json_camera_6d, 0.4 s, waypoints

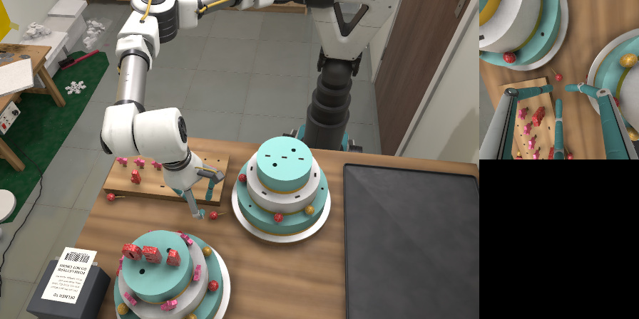R -94 105 861, 13 52 84, -76 60 -25, 29, tips 0 -21 200, 18 10 200, -18 10 200. Base. Camera 1638, -4 -61 -79
{"arm": {"position": [-0.094, 0.105, 0.861], "rotation": [0.633, 0.610, -0.477, -0.763, 0.597, -0.250], "gripper": 0.029, "thumb": [0.000, -0.021, 0.200], "index": [0.018, 0.010, 0.200], "middle": [-0.018, 0.010, 0.200]}, "base": [0.000, 0.000, 0.000]}

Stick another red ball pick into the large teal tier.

{"arm": {"position": [-0.075, 0.133, 0.882], "rotation": [0.840, 0.363, -0.404, -0.464, 0.866, -0.187], "gripper": 0.030, "thumb": [0.000, -0.022, 0.200], "index": [0.019, 0.010, 0.200], "middle": [-0.019, 0.010, 0.200]}, "base": [0.000, 0.000, 0.000]}
